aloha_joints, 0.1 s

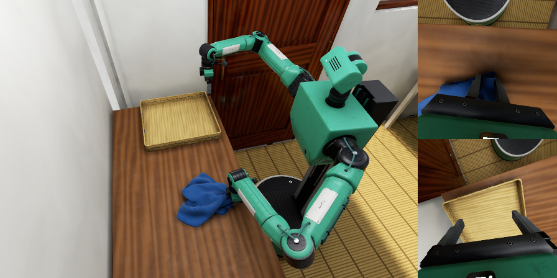R joints 116 68 -104 101 -78 98 -147, 546 -432 1085, 0 0 -100, 0 100 0, 110. L joints 80 44 -100 116 -104 77 -107, 489 170 819, 0 -1 -100, 1 100 -1, 28. Torso joints 607. Base. Camera 693 741 1944, -9 -66 -75, -99 12 1
[1.398, 0.770, -1.754, 2.018, -1.821, 1.341, -1.865, 0.25, 2.028, 1.179, -1.816, 1.760, -1.368, 1.714, -2.568, 1.00, 0.607, 0.000, 0.000, 0.000]

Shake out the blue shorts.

[1.396, 0.768, -1.757, 2.014, -1.821, 1.344, -1.865, 0.25, 2.028, 1.178, -1.816, 1.758, -1.368, 1.714, -2.568, 1.00, 0.607, 0.000, 0.000, 0.000]
